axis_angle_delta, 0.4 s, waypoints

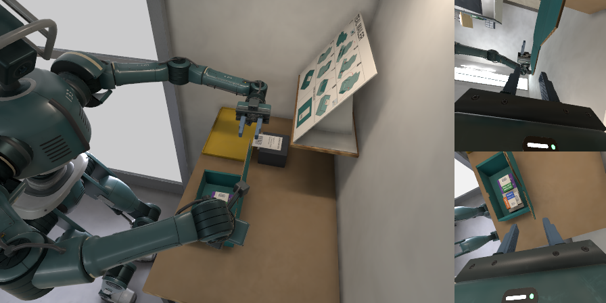R 608 -148 1033, 3 42 -91, 99 -16 -4, 50. L 611 161 1071, 0 -100 -9, 100 0 2, 39. Base. Camera 677 -464 1637, -15 68 -72, 98 21 0

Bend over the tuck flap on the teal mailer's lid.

right position: 0.0 0.0 0.0
left position: 0.3 -4.0 -0.3; rotation: 0.14 -0.98 -0.15 3.5; gripper: 0.7
base: 0.0 0.0 0.0
